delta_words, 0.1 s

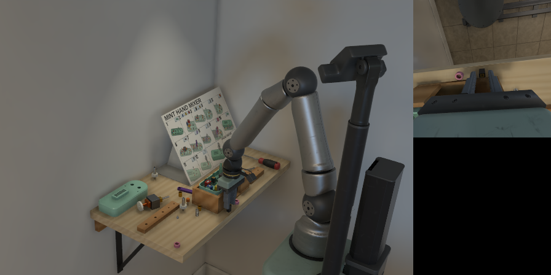R 125 1044 1568, 0 100 -1, -59 -1 -81, 28. Base. Camera 1080, 2 44 90, 100 -4 0

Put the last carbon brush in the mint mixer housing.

R down 9 tipaway 0 B500500500
